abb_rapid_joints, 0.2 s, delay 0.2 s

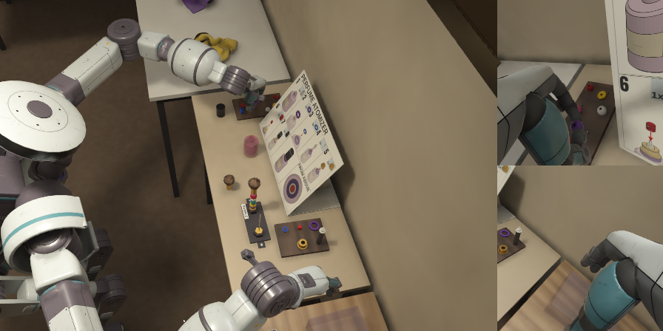R joints 126 91 -60 105 89 -83 14, 619 -597 297, 0 0 -100, 100 0 0, 119, tips 21 -14 152, 30 130 154, 6 130 155. L joints 128 40 -90 96 52 -94 94, 872 212 78, 2 2 -100, -77 -64 -3, 4, tips 24 -39 133, 27 -73 135, 9 -54 83. Torso joints 275. Camera 306 -910 1409, 26 53 -81, 91 -41 3
T_ROB_R: MoveAbsJ [126.2,90.8,-59.8,104.6,88.7,-83.1,14.1], vmax, fine, tool0;
T_ROB_R: g_MoveTo 119.0;
T_ROB_R: Set_thumb [21.3,-13.6,151.9];
T_ROB_R: Set_index [29.9,129.6,153.6];
T_ROB_R: Set_middle [5.7,130.2,154.5];
T_ROB_L: MoveAbsJ [127.6,40.4,-90.1,96.3,52.3,-94.3,94.1], vmax, fine, tool0;
T_ROB_L: g_MoveTo 3.7;
T_ROB_L: Set_thumb [23.6,-39.3,132.8];
T_ROB_L: Set_index [26.8,-73.0,134.9];
T_ROB_L: Set_middle [8.9,-53.8,82.5];
Set_torso [275.4];

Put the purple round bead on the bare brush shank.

T_ROB_R: MoveAbsJ [126.3,90.7,-59.7,104.5,88.7,-83.3,14.1], vmax, fine, tool0;
T_ROB_R: Set_thumb [21.2,-13.5,151.9];
T_ROB_L: MoveAbsJ [131.9,34.0,-87.8,99.8,56.6,-96.8,90.4], vmax, fine, tool0;
T_ROB_L: g_MoveTo 0.0;
T_ROB_L: Set_thumb [25.0,-46.6,129.9];
T_ROB_L: Set_index [27.8,-65.8,131.7];
T_ROB_L: Set_middle [8.9,-54.2,79.8];
Set_torso [273.9];
